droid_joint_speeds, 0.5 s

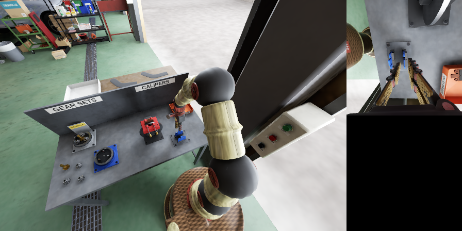R joints 5 8 37 99 0 39 82, 509 -39 128, -6 0 -100, 100 6 -6, 23. Torso joints 242. Camera 49 167 927, 58 -20 -79, -32 -95 0

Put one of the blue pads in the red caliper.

[0.01, 0.10, 0.07, -0.03, -0.01, -0.16, -0.02, 0.83, 0.000]
